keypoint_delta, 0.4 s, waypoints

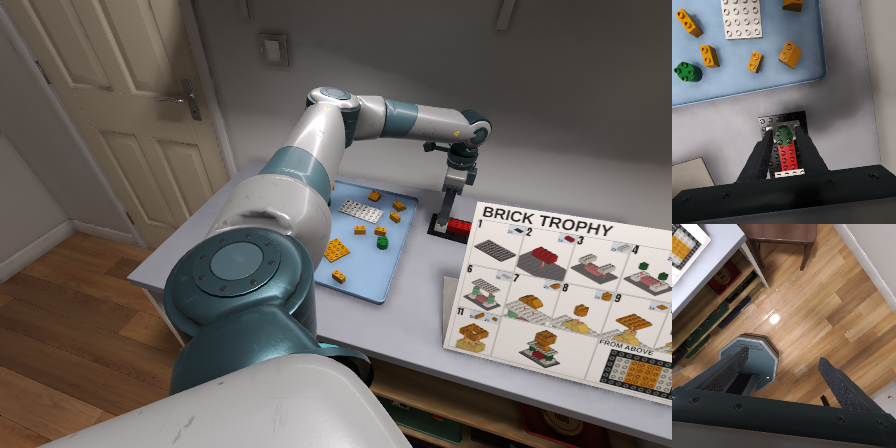R 464 345 -197, 0 100 0, 38 0 -93, 128. L 309 547 661, 0 100 0, 41 0 91, 40. Base. Head 68 41. Camera 591, 0 66 75, 100 0 0

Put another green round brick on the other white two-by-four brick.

R499500500501499499501499499 L500493500498501496501501504 B500500500
